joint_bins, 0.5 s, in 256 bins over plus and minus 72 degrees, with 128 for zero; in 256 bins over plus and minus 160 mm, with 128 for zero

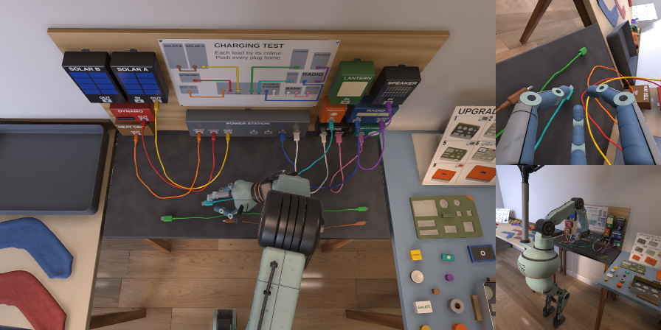R joints 7 49 101 -114 -63 83, 446 147 827, -8 82 -57, 83 37 42, 31, tips 0 -24 147, 20 11 146, -20 11 147. Torso joints 263. Base. Camera 178 31 1877, 35 2 -94, 9 -100 1

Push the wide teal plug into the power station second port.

124 134 119 119 126 131 55 128 128 128 128 128 128 128 128 128 128 128 128 128
